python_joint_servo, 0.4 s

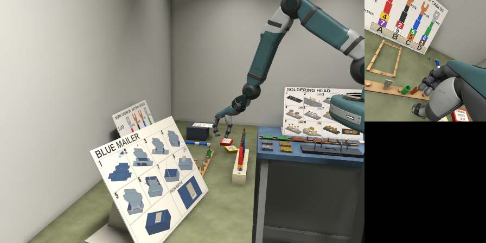R joints 32 45 118 -20 10, 518 -261 945, 7 8 -99, 77 -64 0, 28, tips 15 25 125, 24 68 125, 6 68 125. Torso joints 778. Base. Camera 656 1064 1339, 3 -97 -25, -100 -3 0
arm.servo_j([0.557, 0.779, 2.052, -0.345, 0.167])
arm.gripper.move(0.028)
arm.move_thumb(0.015, 0.025, 0.125)
arm.move_index(0.024, 0.068, 0.125)
arm.move_middle(0.006, 0.068, 0.125)
torso.move(0.778)
base.move(0.000, 0.000, 0.000)

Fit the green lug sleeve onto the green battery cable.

arm.servo_j([0.531, 0.968, 1.809, -0.290, 0.174])
arm.gripper.move(0.029)
arm.move_thumb(0.015, 0.024, 0.125)
arm.move_index(0.024, 0.069, 0.125)
arm.move_middle(0.006, 0.069, 0.125)
